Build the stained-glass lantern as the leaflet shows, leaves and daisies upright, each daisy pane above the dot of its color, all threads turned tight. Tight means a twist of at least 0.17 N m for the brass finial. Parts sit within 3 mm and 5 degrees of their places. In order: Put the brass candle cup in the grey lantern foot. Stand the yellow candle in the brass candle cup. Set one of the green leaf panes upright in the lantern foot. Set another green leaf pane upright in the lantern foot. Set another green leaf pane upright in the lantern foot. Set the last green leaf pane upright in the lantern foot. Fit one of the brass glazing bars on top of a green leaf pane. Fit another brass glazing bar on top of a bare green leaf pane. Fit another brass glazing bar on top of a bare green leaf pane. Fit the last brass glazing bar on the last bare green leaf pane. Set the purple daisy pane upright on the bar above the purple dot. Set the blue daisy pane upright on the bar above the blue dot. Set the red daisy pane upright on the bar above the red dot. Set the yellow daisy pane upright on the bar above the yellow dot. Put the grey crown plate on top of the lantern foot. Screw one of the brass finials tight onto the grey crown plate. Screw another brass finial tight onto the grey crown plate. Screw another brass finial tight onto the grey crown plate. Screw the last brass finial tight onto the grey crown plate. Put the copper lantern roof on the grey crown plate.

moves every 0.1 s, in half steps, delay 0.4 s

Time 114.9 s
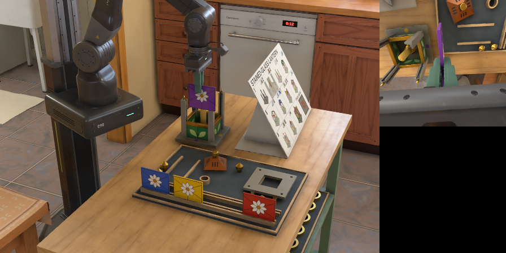C527 R512682668500600500461500408004e454563703

R497526518
R500522504
hold
hold
hold
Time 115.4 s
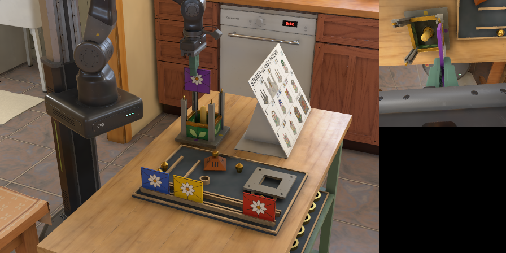C527 R509678688500600499461499408004e442559713

hold
hold
R499500497
hold
hold
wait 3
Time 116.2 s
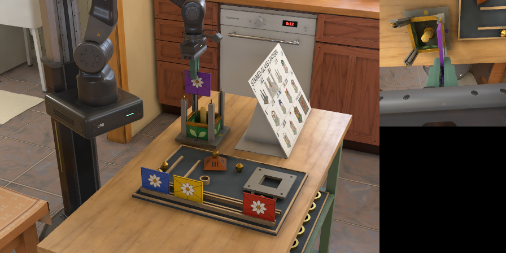C527 R509680688500600500461500408004e444560713

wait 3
R498514499
R498528499
R498530499
R498526499
R498530499
R498538499
R498552499
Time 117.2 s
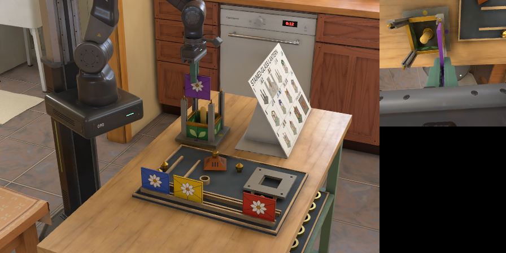C527 R509684688500600500461500408004e447561712

R500564500
R500568500
R498562499
R498544499
R498526499
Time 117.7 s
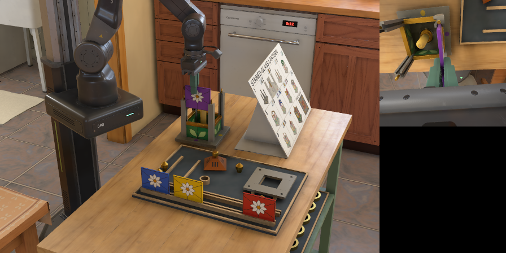C527 R509696688500600500461500408004e455563711

R498510499
hold
hold
R498500499500500500513
hold
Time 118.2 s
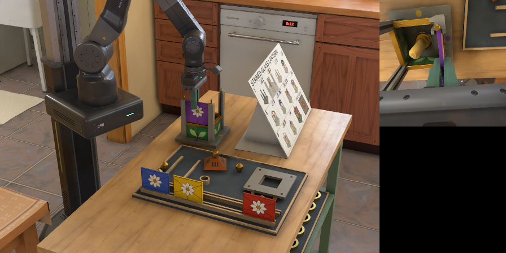C527 R509708688500600500461500408004e468569710

hold
hold
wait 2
R497484501
R498456499
R494442487501500498503
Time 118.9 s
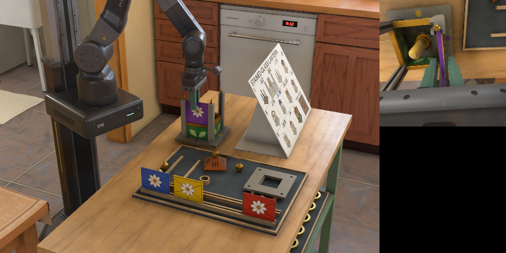C527 R509708688500600500461500408017e469569709

R485454468
R476476441
R467496414
R461510397499502502500
R460514390
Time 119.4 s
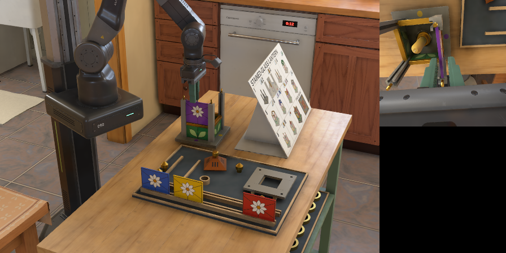C527 R508699685501600500461500408020e459565709

R458514389500502500500
R456514388
R458514389497502501500
R458514389497502501500
R458512389
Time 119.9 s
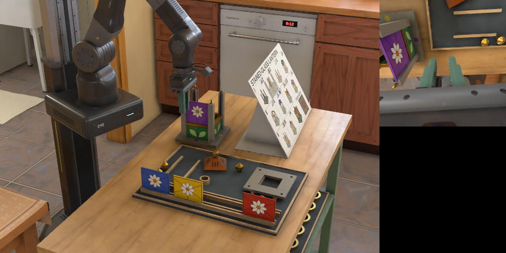C527 R499700661500600501460501408020e459566699

R458512389498502499500
R458514389
R458514389499502502500
R460514399499502502500
R467514414497502501500
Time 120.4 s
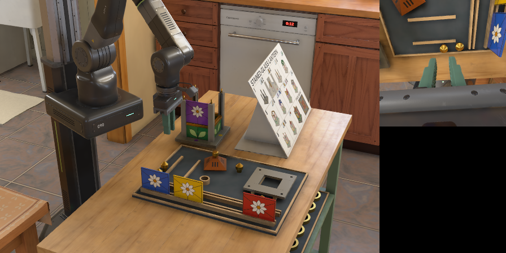C527 R488704632500600501459501409020e459570681

R476522441
R488534471
R495530491
R498514499
R499502502
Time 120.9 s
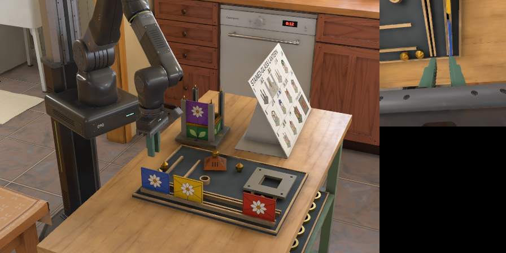C527 R477708605500600500457500410020e457578663

hold
hold
hold
hold
R500498504
hold
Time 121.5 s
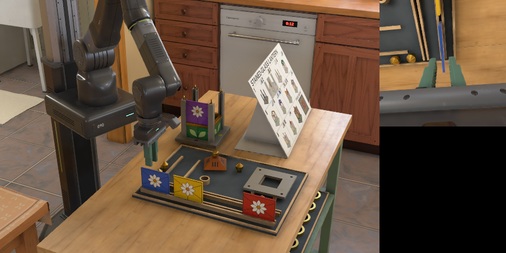C527 R476713603500600500457500410020e459582658

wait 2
R497522501
R497542501
R497546501
R497536501
R497528503
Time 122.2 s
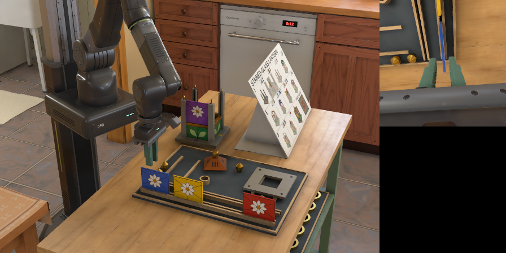C527 R477713603500600500457500410020e459582659

R499524502500500500480
R499514502
hold
hold
hold
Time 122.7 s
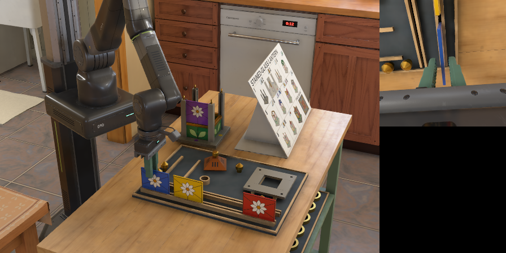C527 R476724603500600500457500410020e462588653

hold
R499492502
R499472502
R501450503
R502438507500504500500
R504438517500508500500
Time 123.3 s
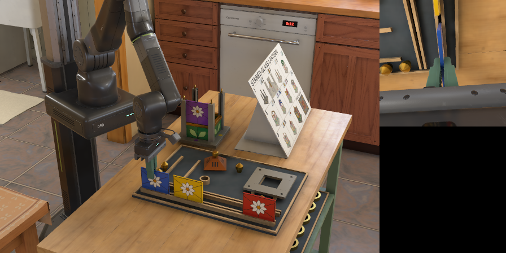C527 R476725603500600500457500410004e463589652

R512442541500516500500
R519444567500526500500
R524444591500538500500
R527444605501544498500
R529444612501546498500
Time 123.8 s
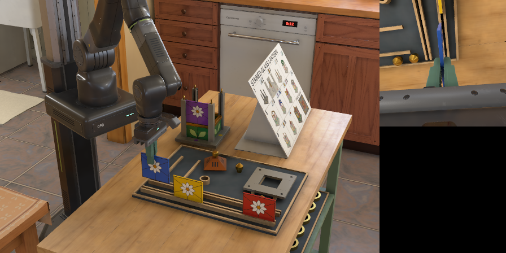C527 R477712605500600500453500412004e459582659

R529444612500546500500
R530444610502546501500
R530446610503546499500
R529448612503546499500
R530450615500546500500
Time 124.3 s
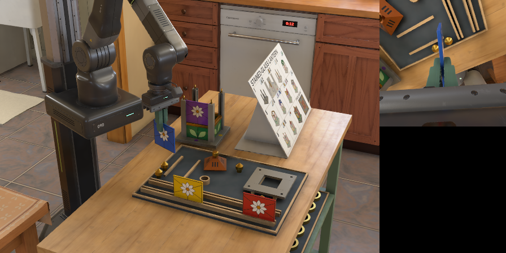C527 R484697631500600499424500435004e454569681

R530454615500548500500
R530458615503548499500
R532464616503550499500
R533470618502550501500
R532478620502550501500
